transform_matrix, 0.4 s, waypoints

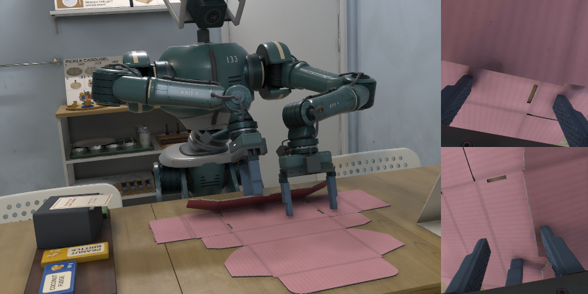R 529 -14 64, 35 2 -94, -94 -3 -35, 60. L 556 113 17, 25 1 -97, -3 100 0, 96. Base. Camera 1561 -309 398, -95 21 -21, 23 97 -6
right matrix: 0.038 -0.936 0.349 0.529 -0.999 -0.034 0.017 -0.014 -0.004 -0.349 -0.937 0.064; gripper: 0.060
left matrix: -0.967 -0.027 0.253 0.556 -0.027 1.000 0.005 0.113 -0.253 -0.002 -0.967 0.017; gripper: 0.096
base: 0.000 0.000 0.000

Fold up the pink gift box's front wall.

right matrix: 0.036 -0.940 0.339 0.507 -0.999 -0.032 0.015 -0.028 -0.003 -0.339 -0.941 0.082; gripper: 0.064
left matrix: -0.977 -0.009 0.213 0.552 -0.011 1.000 -0.008 0.112 -0.213 -0.010 -0.977 -0.006
